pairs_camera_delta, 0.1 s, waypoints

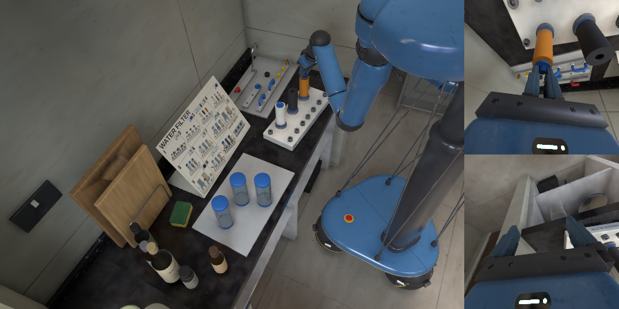R 607 -308 1557, -10 45 89, -61 68 -41, 94. L 313 -360 1537, -7 31 95, -85 47 -22, 15. Base. Camera 1988, -13 -60 -79

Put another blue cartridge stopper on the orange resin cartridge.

R: position x=+0 y=-1 z=-1 | L: position x=+1 y=+5 z=+6 rotation rx=+0.1 ry=+0.0 rz=+0.0 grip=-15 | base forward=+0 left=+0 turn_left=+0.0
